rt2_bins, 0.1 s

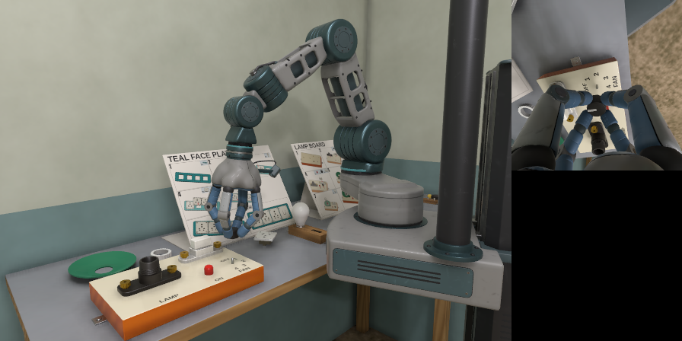R 374 173 124, 8 10 -99, -16 98 8, 26, tips 0 -23 156, 22 0 156, 0 22 157, -23 0 157. Base. Camera -25 831 374, 45 -88 -15, -89 -45 -2

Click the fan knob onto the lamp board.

0 128 128 125 128 129 129 237 128 128 128 128 128 128 128 128 128 128 128 128 128 128 128
